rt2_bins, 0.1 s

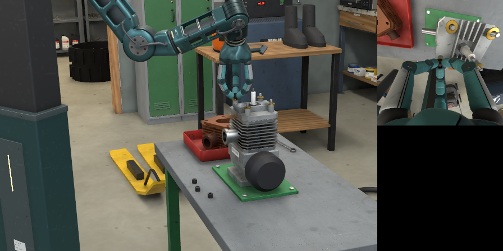R 358 -357 259, -1 0 -100, -88 -48 0, 9, tips 0 -13 150, 11 6 151, -11 6 151. Base. Camera -1030 -1164 664, 78 55 -30, 57 -82 -3

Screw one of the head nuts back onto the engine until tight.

0 128 128 128 127 128 87 255 128 128 128 128 128 128 128 128 128 128 128 128
